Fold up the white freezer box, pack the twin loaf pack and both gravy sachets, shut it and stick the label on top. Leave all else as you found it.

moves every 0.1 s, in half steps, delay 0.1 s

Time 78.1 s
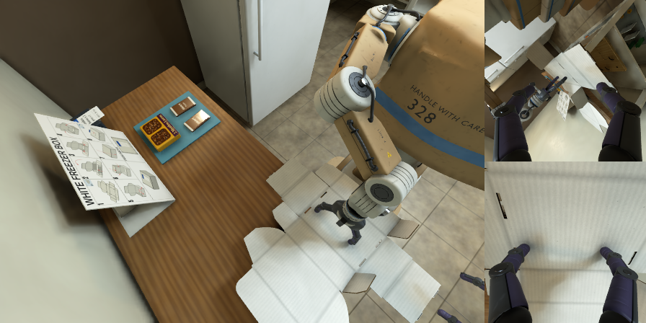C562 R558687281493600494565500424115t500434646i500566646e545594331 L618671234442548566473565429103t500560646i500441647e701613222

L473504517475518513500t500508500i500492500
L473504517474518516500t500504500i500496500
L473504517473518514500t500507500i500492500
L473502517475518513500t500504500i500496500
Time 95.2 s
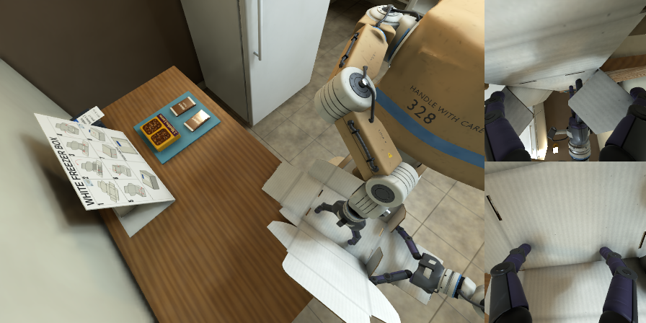C562 R558687281493600494565500424113t500435647i500565647e546594331 L586684265434553553431485429126t500602626i500400630e683626222

L507506541493488516500t500502498
L500506531496488508500
L498504523500490503500t500501499
L497502515t500500499
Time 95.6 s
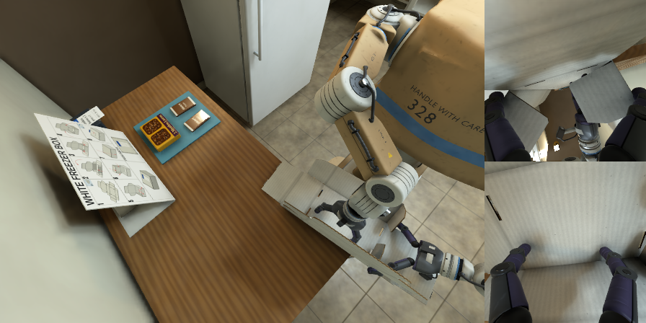C562 R558687281493600494566500424113t500435647i500565647e545594331 L587685270424548545440475424126t500603626i500399630e689630224

Lt500499499
Lt500499500
hold
Lt500497502i500506504
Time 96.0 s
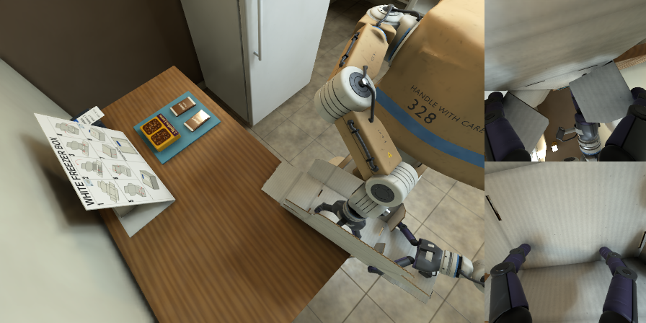C562 R558687281493600494566500425113t500435646i500565647e545594331 L587685270423547544441475423126t500601626i500399629e690630224

Lt500495504i500510507
L498498510506502498500t500494504
L495492509509502498500t500493505i500509506
L492482509515502496500t500492506i500509507
